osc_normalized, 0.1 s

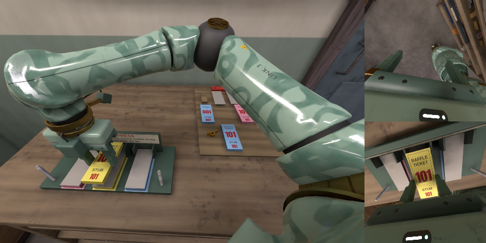R 476 -5 83, 0 -1 -100, -64 -77 0, 49. L 320 404 58, 0 0 -100, 0 -100 0, 110. Base. Head -37 41. Camera 199 -50 386, 60 -45 -66, -60 -80 0

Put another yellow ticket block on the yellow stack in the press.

[0.009, -0.010, -0.061, 0.000, 0.000, 0.000, 0.21, 0.000, 0.000, 0.000, 0.000, 0.000, 0.000, -1.00, 0.000, 0.000, 0.000, 0.000, 0.000]
